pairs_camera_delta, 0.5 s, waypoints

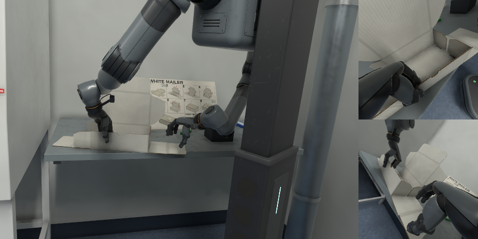R -15 80 1234, -38 80 47, -60 -60 53, 62, tips 17 7 124, 27 86 125, 6 87 125, -16 86 121. L -300 84 1222, 13 99 -4, -6 -3 -100, 0, tips 18 -40 121, 24 -54 122, 6 -55 121, -13 -53 121. Base. Camera 1224, 8 -97 -22

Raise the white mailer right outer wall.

R: position x=+5 y=+65 z=+27 rotation rx=+5.4 ry=-2.2 rz=+3.8 grip=+1 thumb thumb_x=+0 thumb_y=-1 thumb_z=+0 index index_x=+0 index_y=+1 index_z=+0 middle middle_x=+0 middle_y=+0 middle_z=+0 ring ring_x=+0 ring_y=+1 ring_z=+0 | L: position x=-1 y=+12 z=-1 rotation rx=-0.7 ry=+0.1 rz=-0.3 thumb thumb_x=+3 thumb_y=-24 thumb_z=-12 index index_x=-1 index_y=+11 index_z=-4 middle middle_x=+0 middle_y=+3 middle_z=-1 ring ring_x=+0 ring_y=+1 ring_z=+0 | base forward=+0 left=+0 turn_left=+0.0
